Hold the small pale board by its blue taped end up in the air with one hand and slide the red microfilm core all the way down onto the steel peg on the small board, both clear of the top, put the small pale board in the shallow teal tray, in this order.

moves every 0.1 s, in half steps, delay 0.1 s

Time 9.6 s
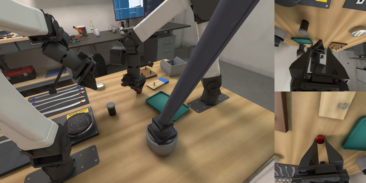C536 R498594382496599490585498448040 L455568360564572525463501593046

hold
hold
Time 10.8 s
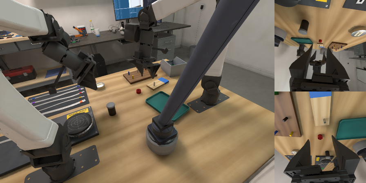C536 R515576393481597483563499423073 L455568360564572525463501593046

R581530551487542521500
R567538543491536518500
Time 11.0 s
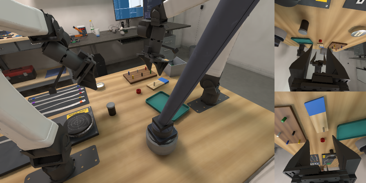C536 R523578399472594481551498414073 L455568360564572525463501593046

R547534531494526515500 L507500504
R524520517497514510500 L524512511499502502500
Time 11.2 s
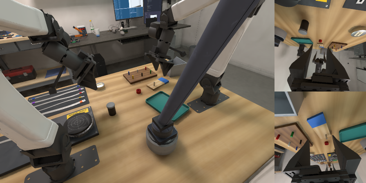C536 R528581402467592482542498409073 L455568360564572525463501593046

R511508505500506506500 L545528524497500503500
L570542533494500505500
